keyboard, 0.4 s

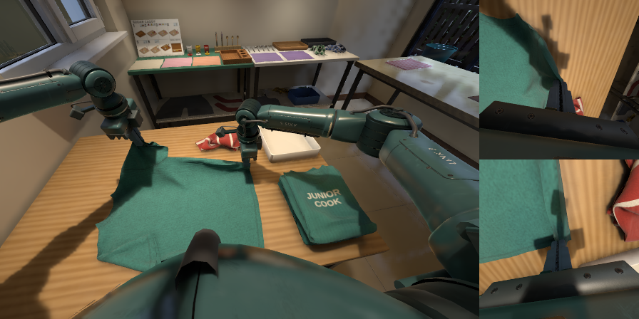R 24 455 424, -1 100 7, -10 -7 99, 2. L -319 351 419, -3 98 19, -1 -19 98, 3. Base. Head -10 46. Camera 1311, 0 72 69, 100 0 0

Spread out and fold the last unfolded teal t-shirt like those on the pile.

R> d3 r3 s21 i7 j1 x2 L> d2 r5 s61 e5 j1 x1
